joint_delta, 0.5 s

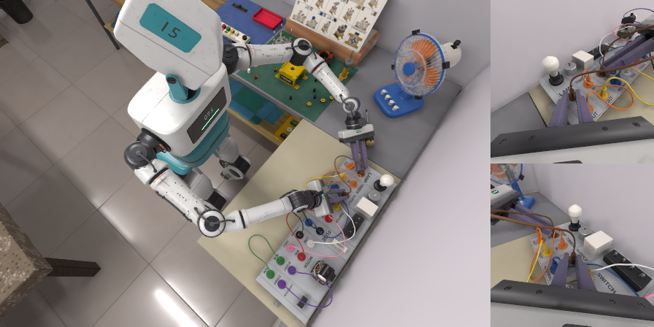R joints 70 11 -84 63 -110 27 10, 674 106 60, 52 64 -56, 71 -69 -12, 18. L joints 72 51 -88 69 -53 29 -53, 689 258 61, 61 -55 -57, -67 -74 1, 18. Torso joints 326. Base. Camera 564 -332 1096, -26 31 -91, 84 54 -6

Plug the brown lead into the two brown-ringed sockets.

R527654531789373605693501 L592647452708412501647500 B500500500
